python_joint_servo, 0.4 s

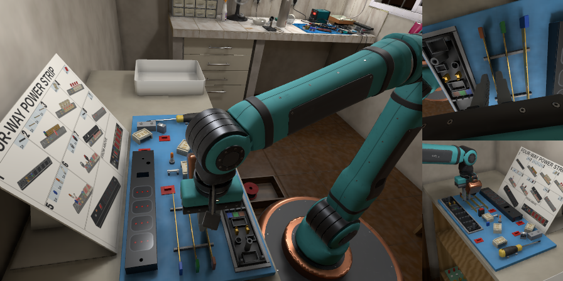R joints -20 -7 113 0 75 103, 542 178 48, -1 0 -100, 99 12 -1, 14. Camera 601 490 514, -12 -78 -61, -99 9 9
arm.servo_j([-0.354, -0.124, 1.964, 0.000, 1.306, 1.806])
arm.gripper.move(0.014)

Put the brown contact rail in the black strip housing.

arm.servo_j([-0.354, -0.121, 1.984, -0.001, 1.280, 1.806])
